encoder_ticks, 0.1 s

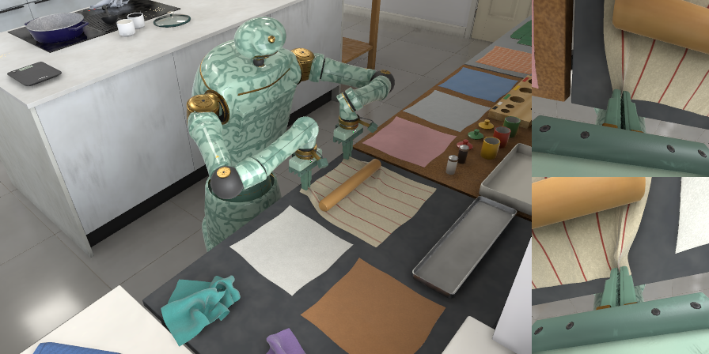R joints 95 33 -75 121 -143 129 39, 459 -112 806, 0 -1 -100, 1 -100 1, 2. L joints 96 34 -75 121 -142 127 41, 460 112 806, 0 0 -100, 1 -100 0, 3. Torso joints 141. Base. Camera 1233 -1026 1734, -58 55 -60, 72 69 -6
3131,2429,1197,3428,423,3511,2493,2,3136,2433,1191,3428,436,3494,2512,3,141,0,0,2048

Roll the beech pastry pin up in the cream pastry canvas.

3149,2427,1203,3421,436,3521,2485,6,3154,2430,1197,3423,450,3506,2505,0,142,0,0,2048
